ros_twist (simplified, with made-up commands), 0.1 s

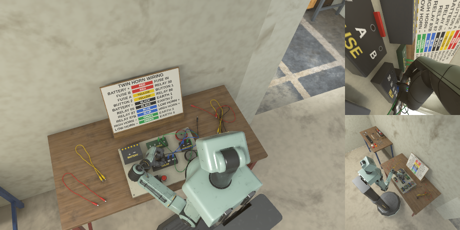R 454 -79 61, -30 -75 -60, 93 -36 -1, 0, tips 22 45 129, 25 67 131, 8 54 76, -13 51 67. Base. Camera -138 315 1574, 45 -33 -83, -56 -83 3

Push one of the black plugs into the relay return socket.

twist: {linear: {x: 0.000, y: 0.000, z: 0.000}, angular: {x: 0.00, y: 0.00, z: 0.00}}
gripper: {position: 0.000}
thumb: {thumb_x: 0.000, thumb_y: 0.000, thumb_z: 0.000}
index: {index_x: 0.000, index_y: 0.000, index_z: 0.000}
middle: {middle_x: 0.000, middle_y: 0.000, middle_z: 0.000}
ring: {ring_x: 0.000, ring_y: 0.000, ring_z: 0.000}
cmd_vel: {linear: {x: 0.000, y: 0.000}, angular: {z: 0.00}}
